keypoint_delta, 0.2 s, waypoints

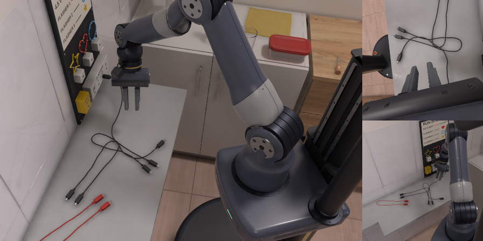R -119 868 799, 1 92 -40, -100 3 3, 22. Base. Camera 990, 3 76 65, 100 -4 0

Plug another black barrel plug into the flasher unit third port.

R496503472525501517527501495 B500500500
